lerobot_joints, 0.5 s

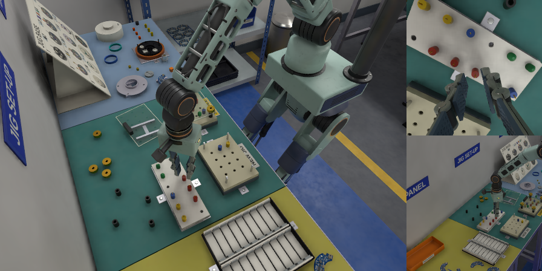R joints -13 42 -1 93 1 45 -31, 555 117 71, 0 0 -100, 68 -74 0, 25. Torso joints 353. Base. Camera 724 527 756, -32 -56 -77, -87 49 0
{"j1.pos": -13.3, "j2.pos": 41.8, "j3.pos": -1.1, "j4.pos": 93.0, "j5.pos": 1.3, "j6.pos": 45.3, "j7.pos": -31.1, "grip.pos": 18, "t1.pos": 352.9, "forward.pos": 0.0, "left.pos": 0.0, "turn_left.pos": 0.0}

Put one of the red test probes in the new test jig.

{"j1.pos": -13.0, "j2.pos": 44.2, "j3.pos": -1.0, "j4.pos": 93.4, "j5.pos": 1.2, "j6.pos": 42.4, "j7.pos": -31.3, "grip.pos": 18, "t1.pos": 352.9, "forward.pos": -0.1, "left.pos": 0.2, "turn_left.pos": 0.0}
